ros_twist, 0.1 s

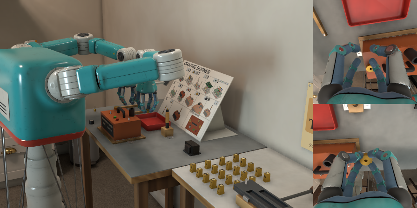R 399 -181 141, 1 1 -100, -85 -53 -1, 19, tips 0 -13 123, 17 0 123, 0 19 122, -16 0 123. L 435 27 116, 0 0 -100, 45 -89 1, 32, tips 0 23 123, 22 0 123, 0 -22 123, -22 0 123. Base. Camera -453 -1443 638, 55 78 -30, 81 -58 0

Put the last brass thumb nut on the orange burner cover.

right_twist: {linear: {x: -0.120, y: 0.156, z: -0.033}, angular: {x: -0.01, y: -0.01, z: -0.29}}
right_gripper: {position: 0.004}
right_thumb: {thumb_x: 0.000, thumb_y: 0.000, thumb_z: 0.000}
right_index: {index_x: 0.000, index_y: 0.000, index_z: 0.000}
right_middle: {middle_x: 0.000, middle_y: 0.000, middle_z: 0.000}
right_ring: {ring_x: 0.000, ring_y: 0.000, ring_z: 0.000}
left_twist: {linear: {x: 0.000, y: 0.000, z: 0.000}, angular: {x: 0.00, y: 0.00, z: 0.00}}
left_gripper: {position: 0.032}
left_thumb: {thumb_x: 0.000, thumb_y: 0.000, thumb_z: 0.000}
left_index: {index_x: 0.000, index_y: 0.000, index_z: 0.000}
left_middle: {middle_x: 0.000, middle_y: 0.000, middle_z: 0.000}
left_ring: {ring_x: 0.000, ring_y: 0.000, ring_z: 0.000}
cmd_vel: {linear: {x: 0.000, y: 0.000}, angular: {z: 0.00}}
